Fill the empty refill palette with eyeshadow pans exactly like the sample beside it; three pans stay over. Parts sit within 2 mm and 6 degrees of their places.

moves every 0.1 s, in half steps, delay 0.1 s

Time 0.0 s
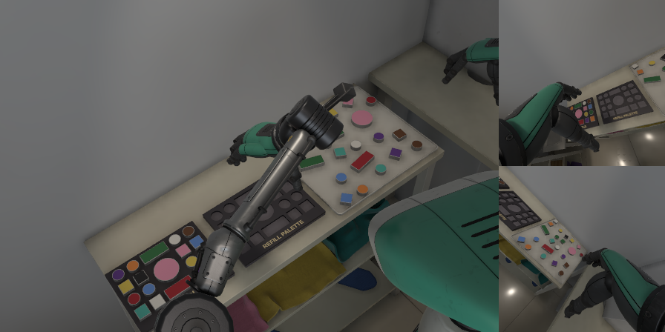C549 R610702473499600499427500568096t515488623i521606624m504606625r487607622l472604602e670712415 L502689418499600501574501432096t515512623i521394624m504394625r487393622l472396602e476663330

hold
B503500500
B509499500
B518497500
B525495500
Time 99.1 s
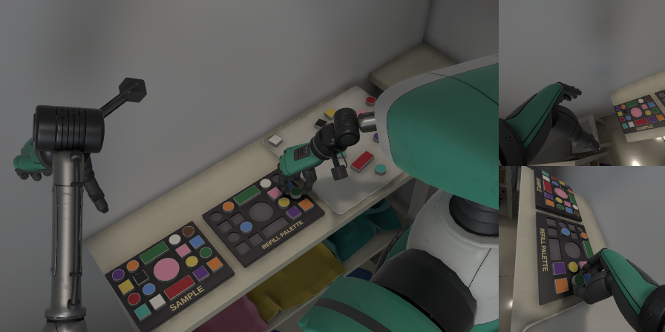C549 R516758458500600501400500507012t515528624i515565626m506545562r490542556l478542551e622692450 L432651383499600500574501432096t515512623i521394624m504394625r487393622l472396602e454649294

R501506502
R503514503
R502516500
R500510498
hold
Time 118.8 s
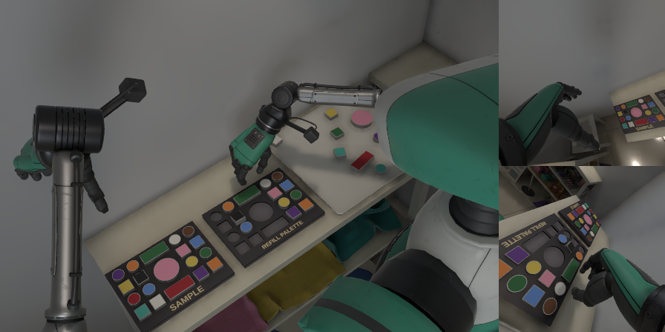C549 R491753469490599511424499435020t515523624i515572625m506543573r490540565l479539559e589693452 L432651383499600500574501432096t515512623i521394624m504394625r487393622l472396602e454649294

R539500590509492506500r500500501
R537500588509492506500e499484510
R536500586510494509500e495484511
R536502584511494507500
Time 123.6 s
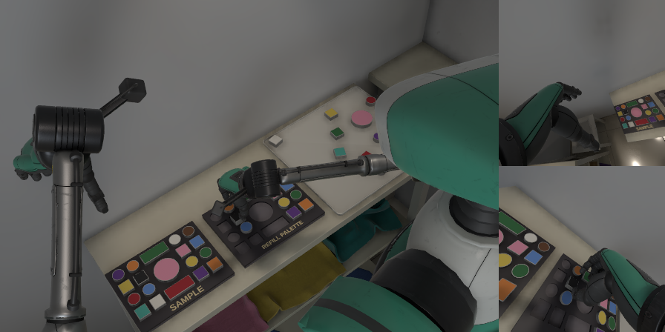C549 R481754444500600500443500582020t515523624i515571626m506543574r490540566l479539560e581709435 L432651383499600500574501432096t515512623i521394624m504394625r487393622l472396602e454648294

hold
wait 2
R501498502
hold
R501506502
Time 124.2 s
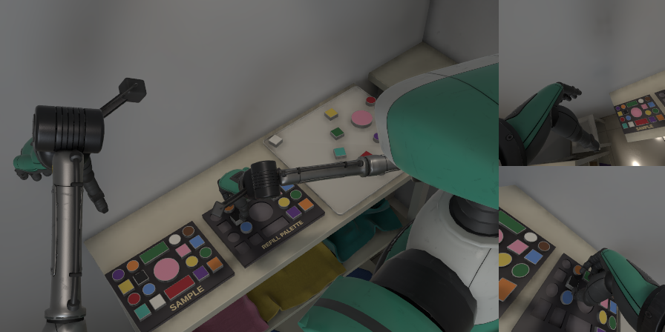C549 R481754444501600501443500582020t515523624i515571626m506543574r490540566l479539560e581709434 L432651383499600500574501432096t515512623i521394624m504394625r487393622l472396602e454648294

R501516502
R500522500
R500522500
R497516503
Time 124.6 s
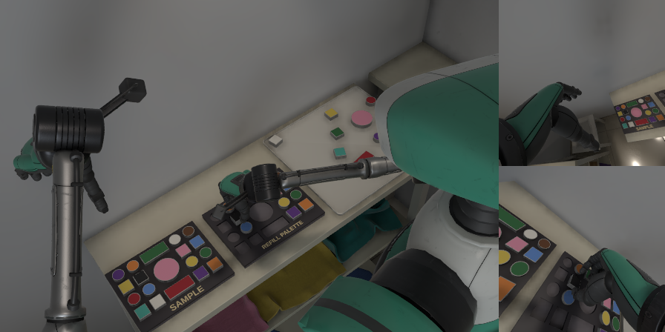C549 R481758445501600501443500582020t515523624i515571626m506543574r490540566l479539560e581710434 L432651383499600500574501432096t515512623i521394624m504394625r487393622l472396602e454648294

R494506509
R493500511
R493500511
hold
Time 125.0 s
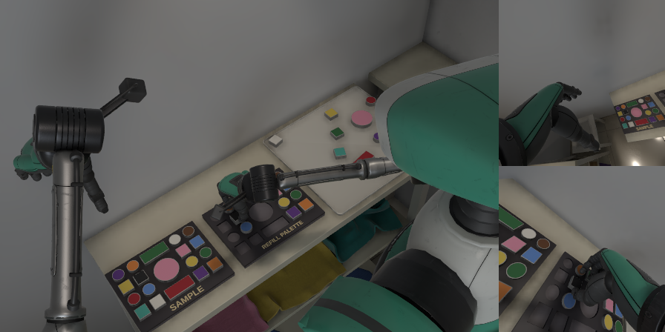C549 R480759446501600501443500582020t515522624i515571626m506543574r490540566l479539560e581710433 L432651383499600500574501432096t515512623i521394624m504394625r487393622l472396602e454648294

hold
R503500495
R507498489
R506492491
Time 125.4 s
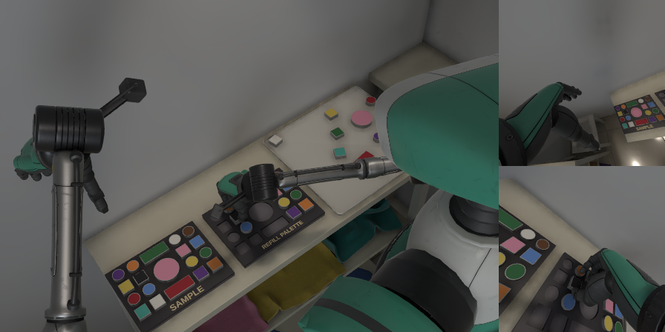C549 R480759446500600501443500582020t515522624i515571626m506543574r490540566l479539560e580710433 L432651383499600500574501432096t515512623i521394624m504394625r487393622l472396602e454648294

R503484495
R502480499
R500484500
R500492500
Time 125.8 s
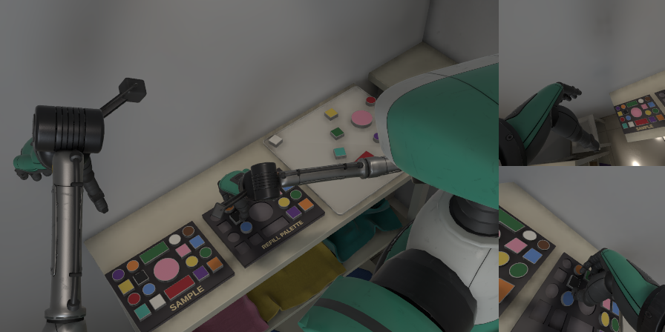C549 R481756445500600501443500582020t515522624i515571626m506543574r490540566l479539560e581710434 L432651383499600500574501432096t515512623i521394624m504394625r487393622l472396602e454648294

hold
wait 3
R500490500
R500478500
R501472502500496500500
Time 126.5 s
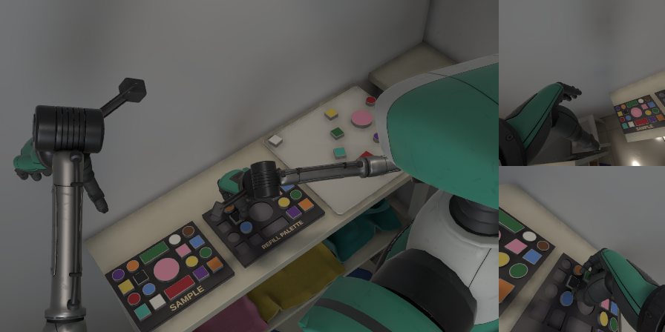C549 R481755445501600501443500582020t515522624i515571626m506543574r490540566l479539560e581710434 L432651383499600500574501432096t515512623i521394624m504394625r487393622l472396602e454648294

R503472505502492499500
R505476512502484499500
R508480518503474497500
R511486530503468495500
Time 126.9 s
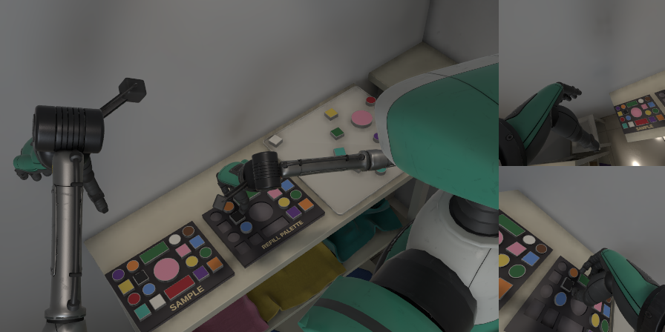C549 R482750446501600502438499578020t515522624i515571626m506543574r490540566l479539560e582708436 L432651383499600500574501432096t515512623i521394624m504394625r487393622l472396602e454648294

R513492536505464495500e530476537
R517498539505464497500
R520500542505464497500
R520500544505464497500
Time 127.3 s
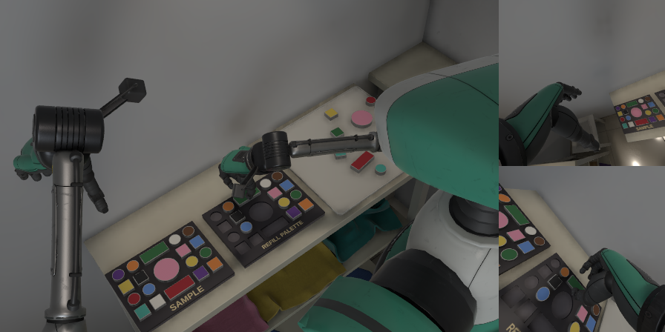C549 R485748454504600506420499560020t515522624i515571626m506543574r490540566l479539560e588704443 L432651383499600500574501432096t515512623i521394624m504394625r487393622l472396602e454649294

R520500544505464495500
R520500544507466498500
R518500544507466498500
R520502542507464498500
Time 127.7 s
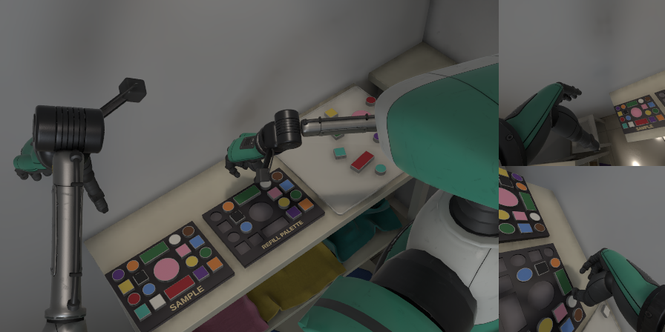C549 R489748463504599511407500536020t515522624i515571626m506543574r490540566l479539560e595699449 L432651383499600500574501432096t515512623i521394624m504394625r487393622l472396602e454649294

R520500542506464500500
R520500544506464500500
R522502545506464500500
R522502545506464500500
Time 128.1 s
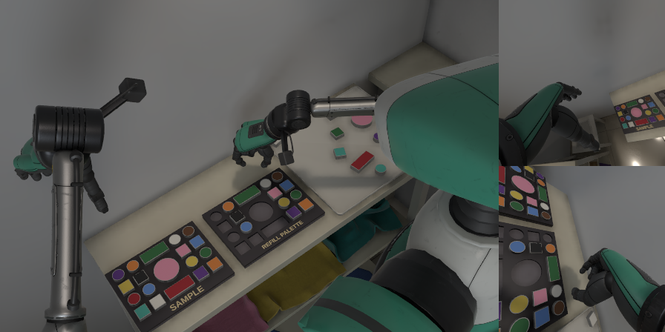C549 R493748473501599517401500510020t515522624i515571626m506543574r490540566l479539560e600693453 L432651383499600500574501432096t515512623i521394624m504394625r487393622l472396602e454649294

R519500546506466500500
R519500546508466500500
R520500544508464500500
R522500545506464501500
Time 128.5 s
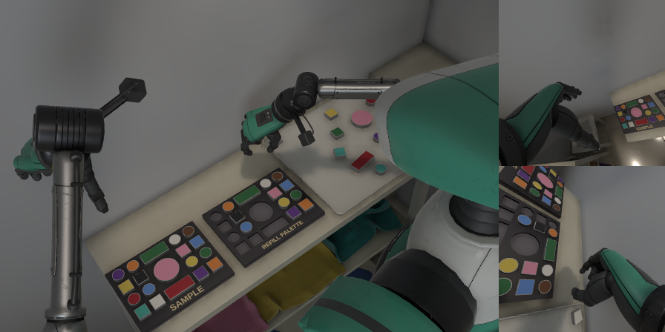C549 R497748483496598521401500484020t515522624i515571626m506543574r490540566l479539560e602689455 L432651383499600500574501432096t515512623i521394624m504394625r487393622l472396602e454649294

R521500547506464501500
R521508547508464502500
R520514544508464502500
R523520541506464501500
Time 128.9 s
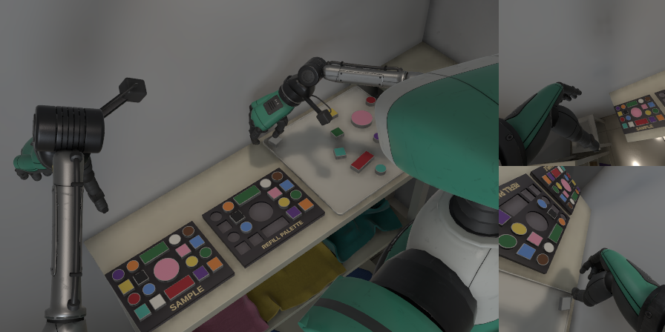C549 R501748493489597524409499458020t515522624i515571626m506543574r490540566l479539560e600688456 L432651383499600500574501432096t515512623i521394624m504394625r487393622l472396602e454649294

R523520539506464501500
R518524534505466503500
R511526528505468503500
R507528520506476501500
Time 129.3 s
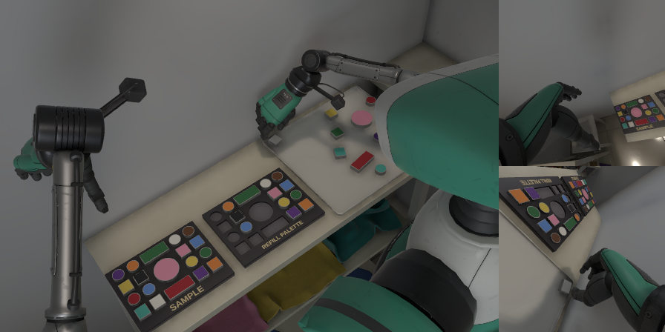C549 R505753501480595523423499436020t515522624i515571626m506543574r490540566l479539560e593689455 L432651383499600500574501432096t515512623i521394624m504394625r487393622l472396602e454649294

R503522513504486501500
R500514506
R500504502500498500500
hold
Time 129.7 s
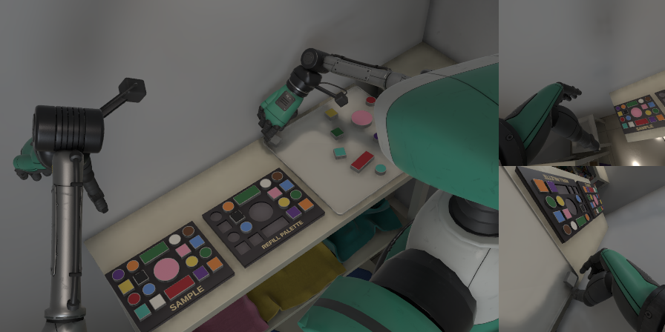C549 R505757503475594522431499427020t515522624i515571626m506543574r490540566l479539560e585688454 L432651383499600500574501432096t515512623i521394624m504394625r487393622l472396602e454649294

hold
hold
R501504494
R504508491
R504512493
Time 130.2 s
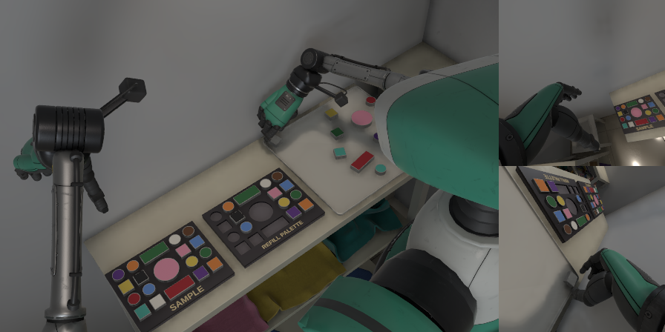C549 R505758503475594522432499427020t515522624i515571626m506543574r490540566l479539560e585689454 L432651383499600500574501432096t515512623i521394624m504394625r487393622l472396602e454649294

R502512499t500502500i500498500
R500512500t500504500i501494499m500500499r500500499l500500499
R502512500t500502500i500498500m500501500l500499500
R501508502
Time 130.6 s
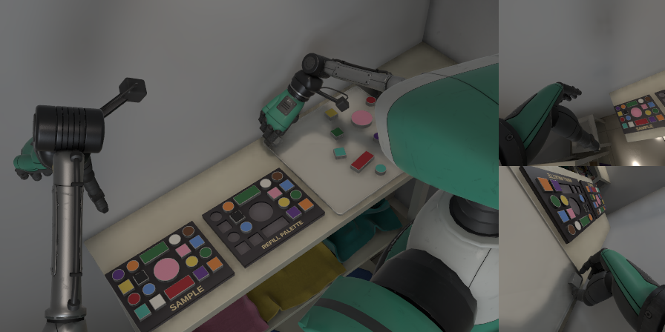C549 R506761502476594522432499427018t515524624i515570626m506543574r490540566l479539560e585690453 L432651383499600500574501432096t515512623i521394624m504394625r487393622l472396602e454649294

R503504503m500500501
R503500503r500500501l501500500
R503502503
hold
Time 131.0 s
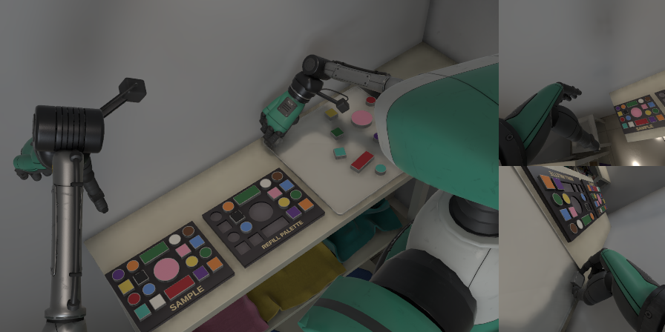C549 R506762503475594522432499427017t515525624i515569626m506543574r490540566l478539560e584690453 L432651383499600500574501432096t515512623i521394624m504394625r487393622l472396602e454649294

hold
hold
Rt500504500i500494500
hold
Rt500504500i501493500
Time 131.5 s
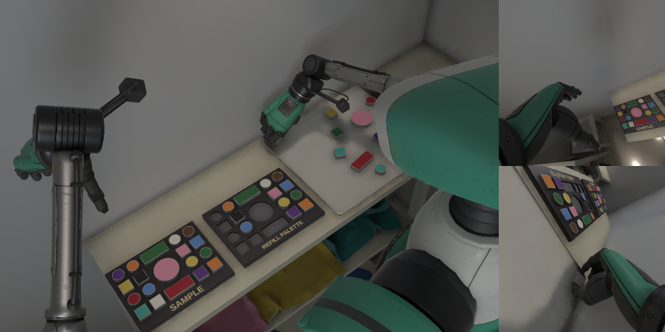C549 R507762503475594522432499427016t515525624i515569626m506543575r490540566l479539560e583690453 L432651383499600500574501432096t515512623i521394624m504394625r487393622l472396602e454649294

Rt500502500i500496499
Rt500506499i501493498m500500498r500500498l500501499
Rt501511497i502489496m500500497r500500497l500500497
R500496500t501513497i502489497m500500497
